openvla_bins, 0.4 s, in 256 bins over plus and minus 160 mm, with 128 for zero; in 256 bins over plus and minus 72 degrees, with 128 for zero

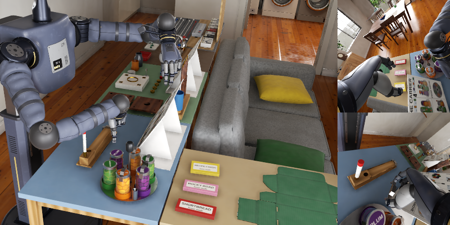R -234 90 1658, -7 88 47, -22 -48 85, 37, tips 15 11 124, 15 80 125, 7 45 63, -10 42 57, -22 41 51. L -13 -138 1559, -7 88 47, -24 -47 85, 66, tips 15 -6 124, 24 -87 125, 6 -88 125, -10 -40 66, -21 -39 60. Base. Camera 1034, 7 -88 -48

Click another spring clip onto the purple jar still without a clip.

144 157 80 126 161 146 58 128 128 128 128 128 128 128 128 128 128 128 128 128 128 128 128 128 128 128 128 128 177 128 128 128 128 128 128 128 128 128 128 128 128 128 128 128 128 128 128
